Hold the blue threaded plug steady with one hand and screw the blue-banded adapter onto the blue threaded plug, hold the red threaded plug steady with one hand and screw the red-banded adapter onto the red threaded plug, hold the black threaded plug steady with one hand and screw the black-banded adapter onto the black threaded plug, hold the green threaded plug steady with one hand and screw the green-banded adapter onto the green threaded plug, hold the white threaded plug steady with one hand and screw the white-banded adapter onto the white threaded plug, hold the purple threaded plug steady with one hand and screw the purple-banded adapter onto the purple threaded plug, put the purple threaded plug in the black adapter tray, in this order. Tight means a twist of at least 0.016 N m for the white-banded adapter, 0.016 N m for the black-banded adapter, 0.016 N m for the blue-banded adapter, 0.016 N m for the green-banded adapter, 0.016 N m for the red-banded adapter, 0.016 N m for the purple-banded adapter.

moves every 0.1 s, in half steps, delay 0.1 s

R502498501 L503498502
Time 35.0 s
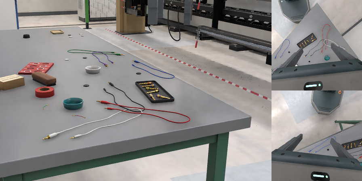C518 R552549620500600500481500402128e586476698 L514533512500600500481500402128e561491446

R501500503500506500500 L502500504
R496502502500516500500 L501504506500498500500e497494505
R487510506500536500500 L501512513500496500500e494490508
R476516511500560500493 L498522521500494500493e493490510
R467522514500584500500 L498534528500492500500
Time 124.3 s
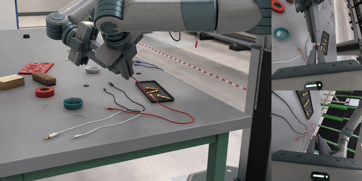C518 R489567508576537447546411504014e486516610 L494571505513571569564440549008e571519461

R502498504392448577500
R502498504392448577500
R502498504390448579500
R502498504392448580500
R502498504392448580500
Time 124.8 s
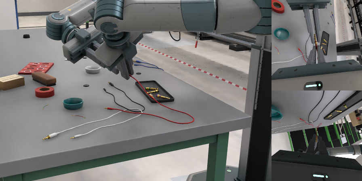C518 R489567508576536447564470571014e487520611 L494570505513571569564441549008e571519460

R502496504393448578500
R505498503392448577500
R503498502392448577500
R502498504390448579500
R502498504392448580500
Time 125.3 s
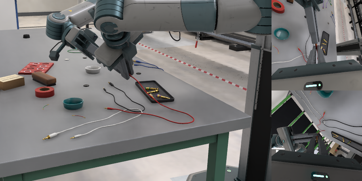C518 R489567508576537447524561576014e487524612 L494570505513571569564441549008e571518460

R502496504392448580500
R503496502393448578500
R505498503392446577500
R505498503392446577500
R502496504390448579500e505510489
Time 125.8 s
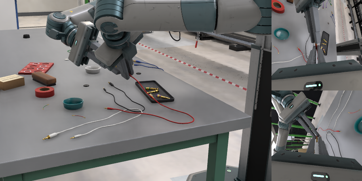C518 R489567508576537447455589497014e488529612 L494570505513571569564441549008e571518460

R502496504392448577500
R501496506393448578500
R502498504393448578500
R504498505390448579500
R505498503396450573500
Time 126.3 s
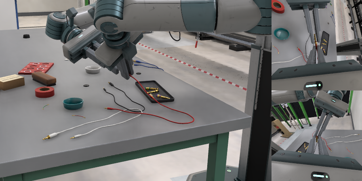C518 R489567508576537446435532430014e489531612 L494570505513571569564441549008e571519460

R504496505426464554500
hold
R502496504
hold
hold
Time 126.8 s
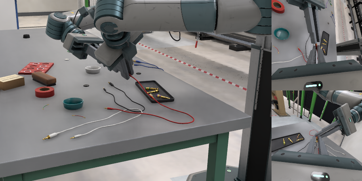C518 R489567508576537446449482416014e489533613 L494570505513571569564441549008e571519460

R503498502500500500494
hold
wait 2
R502496504505502496500
R502496504534516474500
R502496504569532450500
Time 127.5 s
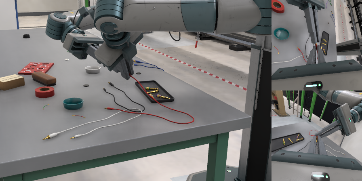C518 R489567508576537446449483416009e489533612 L494571505513571569564441549008e571519460

R504498505594546430500
R504498505605552425500
R504498505607552422500
R504498505608552423500
R504498505607552422500
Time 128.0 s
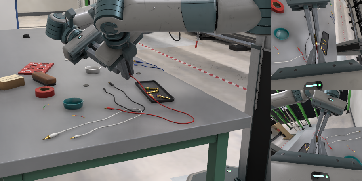C518 R489567508576537446437562453009e489530612 L494570506514571569564440549008e571519461

R504496505608552423500
R504496505607552422500
R504496505610552421500e502478487
R504496505607552422500
R504496505608552423500
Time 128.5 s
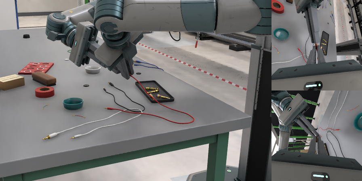C518 R489567508576537446476593529009e488528613 L494570506514571569564440548008e571519461

R505496503607552422500
R505496503610552421500
R505496503608552420500
R504496505607552422500
R504496505607552422500
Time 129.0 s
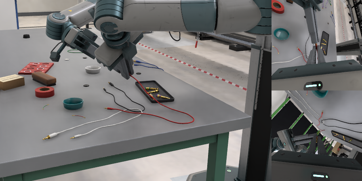C518 R489567508576537446540538583009e487524612 L494570505513571569564440548008e571519460

R504496505607552422500
R504496505610552421500
R505496503608552420500e505480474
R503496502607552422500
R502496504607552422500
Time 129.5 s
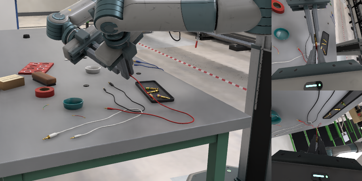C518 R489567508576537446563438547009e486518611 L494570505513571569564440549008e571519460

R502496504607552422500
R504496505602548426500
R504496505573534448500
R504496505540518472500
hold
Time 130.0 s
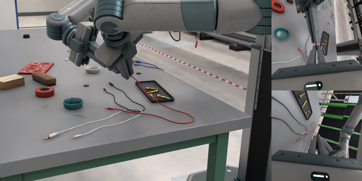C518 R489567508576537447526407474009e486515610 L494570505513571569564440549008e571519460

hold
hold
hold
R502496504463482526506
R502496504428466551500
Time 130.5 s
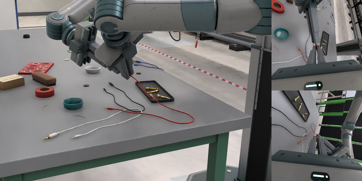C518 R489567508576537447525408471009e486515610 L494570505513571569564440549008e571519460

R502498504400452571500
R502500504394448576500
R504500505393448578500
R502498504392448577500
R502498504392448577500
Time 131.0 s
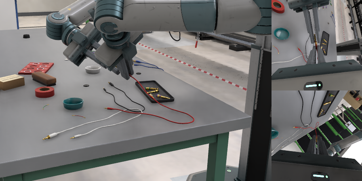C518 R489567508576537447563437546015e487519611 L494571505513571569564441549008e571519460

R502498504392448577500
R502496504392448580500
R502498504392448580500
R502498504392448580500
R504498505392448577500
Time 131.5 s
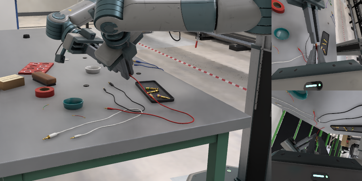C518 R489567508576537447546527584015e487523612 L494570505513571569564441549008e571519460

R505496503392448577500
R504498505392448577500
R503496502392448580500
R502496504392448580500e506510487
R503496502392446580500
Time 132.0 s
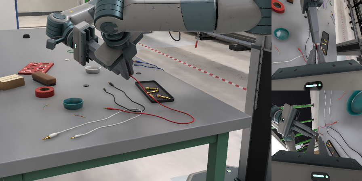C518 R489567508576537446477592532015e488527613 L494570505513571569564441549008e571518460

R502496504392446577500
R503498502392446577500
R502498504392448577500
R502498504392448577500
R504498505392448577500
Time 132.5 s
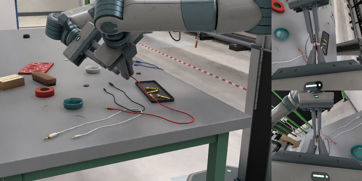C518 R489567508576537447438564455015e489529612 L494570505513571569564441549008e571518461

R504496505392448580500
R502498504398450574500
R502498504426464554500
hold
hold
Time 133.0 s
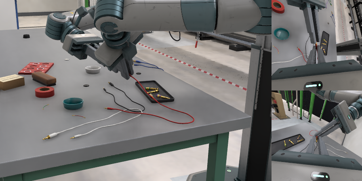C518 R489567508576537446449484416015e490533612 L494570505513571569564441549008e571518461

hold
hold
R502496504500500500494
hold
hold
R504496505500500500497
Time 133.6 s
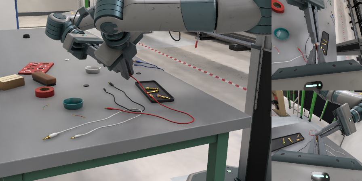C518 R489567508576537447449482416009e490533612 L494570505513571569564440549008e571518461

R504496505505502496500
R504496505534518474500
R502498504569534450500
R502496504596546431500
R502496504605550425500
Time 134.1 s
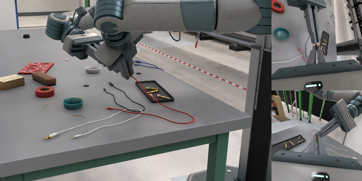C518 R489567508576537446442502419008e490533612 L494570506514571569564440549008e571518461

R505496503607552422500
R504498505607552422500e497482493
R504498505607552422500
R504496505608552423500
R502496504608552423500
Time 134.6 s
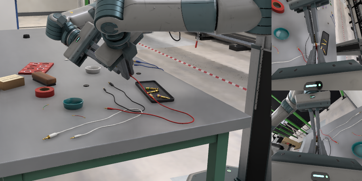C518 R489567508576537446445580477008e488529612 L494571506513571569564440549008e571519460

R504496505610552421500
R504496505607552422500
R504496505607552422500
R504496505607552422500
R504496505610552421500
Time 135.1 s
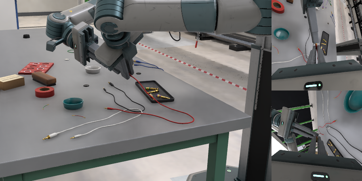C518 R489567508576537446502581559008e487526613 L494570506513571569564440549008e571519460

R504496505610552421500
R504496505608552420500
R504496505607552422500
R504496505607552422500
R502496504607552422500e504480479
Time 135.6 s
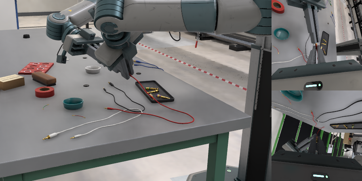C518 R489567508576537446558501582008e486523613 L494570505513571569564440549008e571519460

R504496505607552422500
R502496504608552420500
R504498505610552421500
R504498505608552420500
R504496505602548426500
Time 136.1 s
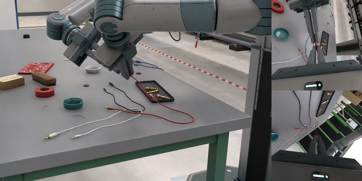C518 R489567508576537446552416515008e486517611 L494570506514571569564440548008e571519461

R504496505573534448500
R504496505539518470500
R502496504514506490500
hold
hold
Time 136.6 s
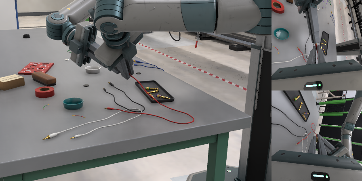C518 R489567508576537447524407471008e486516610 L494570505514571569564440548008e571519461

hold
R504496505500500500512
hold
hold
hold
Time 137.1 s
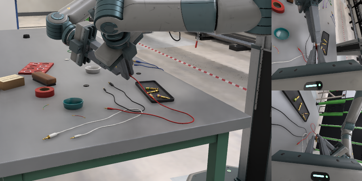C518 R489567508576537447524408470020e486515610 L494571505513571569564441549008e571519460

R502498504
R501496506
R496494509
R491492513
R485490516497500501500
R482488519496500502500
R480486523491494511500
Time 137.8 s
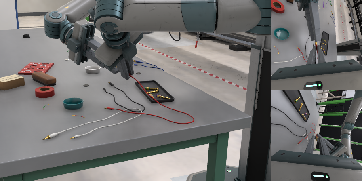C518 R487566510576537447524407471020e486515610 L494570505513571569564441549008e571519460

R481486526480488523500
R484486528465478539500
R489488531449466555500
R498490532439456567500
R506492535433450573500
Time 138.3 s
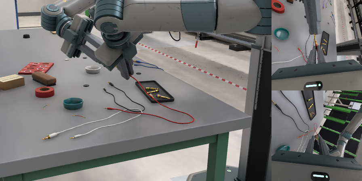C518 R483564515574544449553415502020e483511616 L494570505513571569564440549008e571519460

R512496532430444576500
R518498531430440576500
R523500527433436576500e490472537
R527502525434434574500
R528504523435432572500
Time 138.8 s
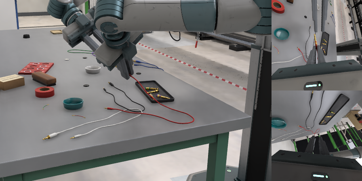C518 R485564520568557453572461557020e480506625 L494570505513571569564440549008e571519460

R527504520438428572500
R527504520439426570500
R528502519443422568500
R528506519444420566500
R531504515447416566500
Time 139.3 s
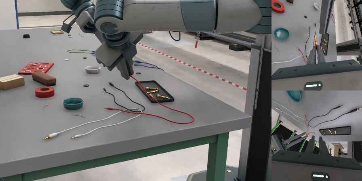C518 R492565524558570459526531591020e478502632 L494570506513571569564440549008e571518461

R531506515448414564500
R531506515452412562500
R531506515453410560500
R531506515455408557500
R532506514458404556500
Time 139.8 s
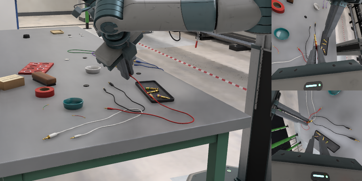C518 R498567527548581466451557566020e477501634 L494570505513571569564440549008e571518461

R532506514461402556500
R532506514463400552497e501496484
R532506514466398552500e503494485
R529508514468398548500e503496481
R530506513471396548500e504494479
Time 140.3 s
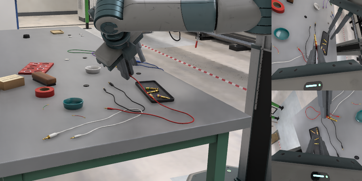C518 R503569530538589473409541505017e478501633 L494571505513571569564441549008e571519461

R529506514475394546500 L498500503496500499500
R532506514477392542500 L495504504488498499500
R532506514481390540500 L487510506474494500500
R532506514482390538500 L477520509456488502500
R531506515486388536500 L468530512437482504500
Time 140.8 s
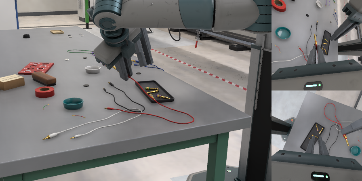C518 R510570532525595483433504426017e479499628 L492572506512579560562447557008e570516461

R531506515488386536500e509486468 L461540515423478507500
R529506514492386533500 L457544515420474509500e451444535
R531506515493386532500 L458548513424476510500e443452546
R532506514498386528497 L462550511437478511500e444470549
R532508514500384526500 L469556511456484509500e450492546
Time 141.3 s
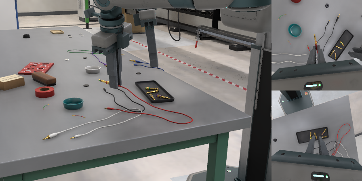C518 R515572535513599491502490401017e481496622 L484581508503599517552484584008e563507465

R528506512503388524500 L476558508471490507500e463512538
R527504510506398521500 L485554504
R522502510506416516500 L492544504
R518504509505440511500 L499534502
R510502507504462505500 L501520503
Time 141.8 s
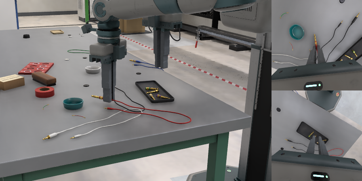C518 R521574537501600499573498431014e484493613 L480593509499600500547500588008e556508472

hold
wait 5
R502498501
hold
hold
R502498501 L502498501500500500514
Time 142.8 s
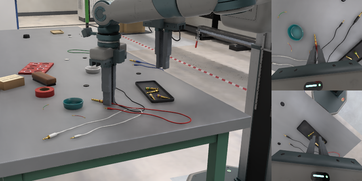C518 R521574537501600500578500437014e485493612 L480595509499600500548500588008e556509472

L502498501500500500512
hold
hold
L502490501
L503480502
L508460496
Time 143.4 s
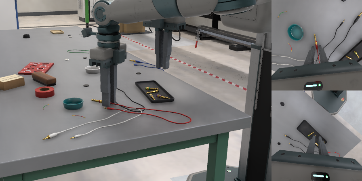C518 R521574537501600500578500437014e485493612 L480594509499600500548500588020e556509472

L517438485500502500500
R497500501499504502500 L536424464500508500500
R492502497499510502500 L558424442500516500500
R483508493500520500500 L575434423500528500500
R470514487500534500500 L587448409499540497500
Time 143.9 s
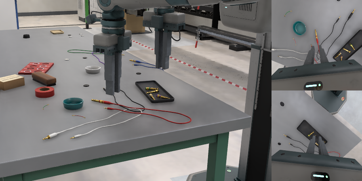C518 R521574537500600500576500435014e485493612 L486582502498600500552501585020e565501463

R459520482500548500500 L588460407499546497500
R451524480500554500500 L581470414499548497500
R456522483500550500500 L565476430499540497500
R466516490500538500500 L549484451499530497500
R479508496499524502500 L530488472498518499500
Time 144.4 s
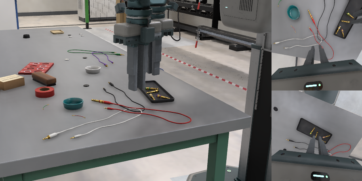C518 R512579532501600500551500414014e485497612 L503574484499600500576500565020e583498451

hold
R497500501
L502498501
hold
hold
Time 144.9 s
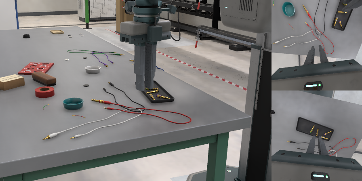C518 R510580532500600500544500410014e485497612 L505574481499600500580500561020e585498450

R501498503
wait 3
R502502504
R505508503
R508520506
R510530507
R512542508
